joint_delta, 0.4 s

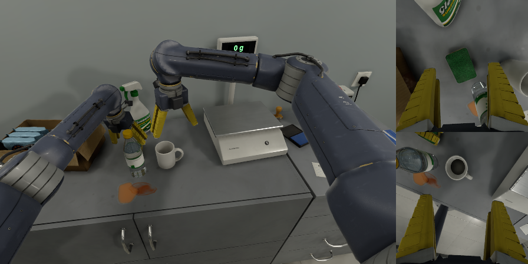R joints 91 34 -86 95 130 -116 94, 621 -179 221, 0 0 -100, 10 -100 0, 110. L joints 73 -3 -61 36 89 -98 33, 796 -28 79, 13 -16 -98, -52 -85 7, 100. Camera 98 -35 646, 71 -31 -63, -41 -91 0

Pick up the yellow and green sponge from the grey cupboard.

L474485496458465557454499
